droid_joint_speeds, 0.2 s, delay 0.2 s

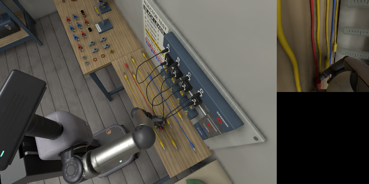R joints 103 6 33 105 54 79 -81, 471 -120 810, 1 -67 -74, 100 0 1, 8, tips 12 24 104, 13 54 105, 5 36 62, -8 34 55. Torso joints 777. Base. Camera 342 -255 1819, 10 38 -92, 89 -44 -8

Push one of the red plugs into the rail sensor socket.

[0.00, 0.00, 0.00, 0.00, 0.00, 0.00, 0.00, 0.99, 0.000, 0.010, 0.001, 0.003, -0.007, 0.001, 0.000, 0.000, 0.000, 0.000, 0.000, 0.000, -0.001, 0.000, 0.000, 0.00]
